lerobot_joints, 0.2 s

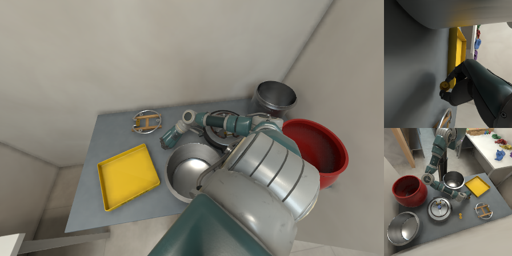R joints 3 53 -27 89 108 -49 -141, 457 -229 41, 63 23 -74, -35 94 -1, 12, tips 17 29 124, 15 65 125, 6 45 63, -11 43 56, -22 42 50. Torso joints 775. Base. Head -48 56. Camera 100 -58 734, 37 -41 -83, -74 -67 0
{"j1.pos": 2.8, "j2.pos": 53.0, "j3.pos": -26.8, "j4.pos": 89.2, "j5.pos": 108.2, "j6.pos": -48.9, "j7.pos": -140.7, "grip.pos": 12, "thumb_x.pos": 17.1, "thumb_y.pos": 28.6, "thumb_z.pos": 124.3, "index_x.pos": 15.4, "index_y.pos": 65.5, "index_z.pos": 125.1, "middle_x.pos": 6.4, "middle_y.pos": 45.3, "middle_z.pos": 62.6, "ring_x.pos": -10.5, "ring_y.pos": 43.1, "ring_z.pos": 55.5, "little_x.pos": -21.9, "little_y.pos": 41.9, "little_z.pos": 50.5, "t1.pos": 774.9, "forward.pos": 0.0, "left.pos": 0.0, "turn_left.pos": 0.0, "pan.pos": -48.0, "tilt.pos": 55.9}

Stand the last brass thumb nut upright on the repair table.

{"j1.pos": -1.2, "j2.pos": 49.5, "j3.pos": -23.5, "j4.pos": 89.3, "j5.pos": 110.6, "j6.pos": -44.7, "j7.pos": -147.3, "grip.pos": 1, "thumb_x.pos": 17.8, "thumb_y.pos": 35.2, "thumb_z.pos": 122.2, "index_x.pos": 16.1, "index_y.pos": 58.4, "index_z.pos": 123.1, "middle_x.pos": 6.4, "middle_y.pos": 45.4, "middle_z.pos": 62.7, "ring_x.pos": -10.5, "ring_y.pos": 43.1, "ring_z.pos": 56.5, "little_x.pos": -21.1, "little_y.pos": 41.1, "little_z.pos": 51.1, "t1.pos": 774.9, "forward.pos": -0.1, "left.pos": 0.3, "turn_left.pos": 0.0, "pan.pos": -48.0, "tilt.pos": 55.9}
